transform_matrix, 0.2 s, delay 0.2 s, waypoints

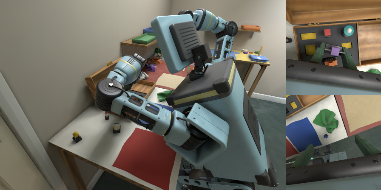R 347 -257 1110, 0 0 -100, 0 -100 0, 110. L 552 33 924, 42 -6 -91, -14 -99 0, 43. Base. Camera 60 650 1374, 44 -71 -55, -84 -54 3
right matrix: 1.000 0.000 0.001 0.347 0.000 -1.000 -0.001 -0.257 0.001 0.001 -1.000 1.110; gripper: 0.110
left matrix: 0.899 -0.138 0.415 0.552 -0.127 -0.990 -0.056 0.033 0.419 -0.003 -0.908 0.924; gripper: 0.043
base: 0.000 0.000 0.000

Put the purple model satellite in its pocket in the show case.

right matrix: 1.000 0.000 0.001 0.347 0.000 -1.000 0.000 -0.257 0.001 0.000 -1.000 1.110
left matrix: 0.901 0.130 0.414 0.554 0.117 -0.992 0.057 -0.009 0.418 -0.003 -0.908 0.919; gripper: 0.037
base: -0.001 0.000 0.000
